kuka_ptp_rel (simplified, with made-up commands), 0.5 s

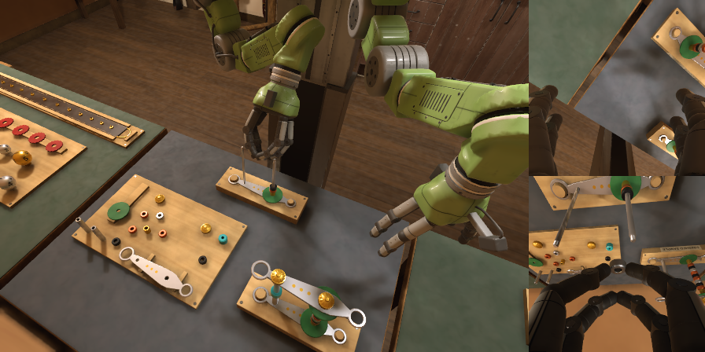R joints -62 -25 47 104 96 135 89, 365 52 1073, 58 -4 -82, 6 100 0, 15, tips 18 -14 146, 18 17 146, -18 5 146, -18 -6 146. L joints 30 -21 85 53 108 161 -156, 421 395 1081, 0 0 -100, 59 -81 0, 126, tips 18 74 147, 18 -74 147, -18 -74 147, -18 74 147. Torso joints 837. Base. Camera 768 258 1540, -57 -28 -77, -45 89 1

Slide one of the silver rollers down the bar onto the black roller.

R: PTP_REL {A1 -3.79, A2 0.31, A3 -0.16, A4 -0.61, A5 -1.11, A6 0.51, A7 0.77}
R: GRIP(0.2)
R: SET_thumb({thumb_x 0.0, thumb_y -3.4, thumb_z 1.8})
R: SET_index({index_x 0.0, index_y 5.5, index_z 2.7})
R: SET_middle({middle_x 0.0, middle_y 4.9, middle_z 2.8})
R: SET_ring({ring_x 0.0, ring_y -4.0, ring_z 2.3})
